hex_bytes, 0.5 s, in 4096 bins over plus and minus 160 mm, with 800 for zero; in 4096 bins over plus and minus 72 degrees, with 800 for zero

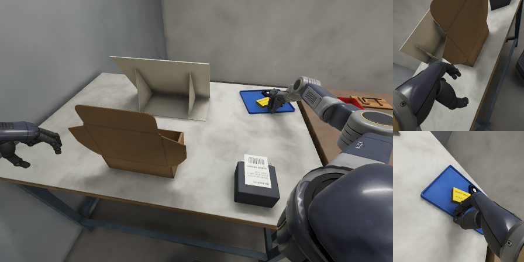R 377 535 675, 0 100 3, -8 -3 100, 0, tips 15 42 124, 23 54 125, 7 55 125, -10 41 57, -22 41 51. L -445 400 296, 0 100 0, -73 0 -69, 61, tips 15 -9 124, 24 -84 125, 6 -84 125, -10 -40 66, -21 -39 59. Base. Head -26 45. Camera 1333, 0 71 71, 100 0 0

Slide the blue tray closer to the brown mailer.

8786F57EF800800800FFF8008008008008008008008008008058147F08008008008008008008008008005E2800800800800800800800800800800800800800800800800800800800800
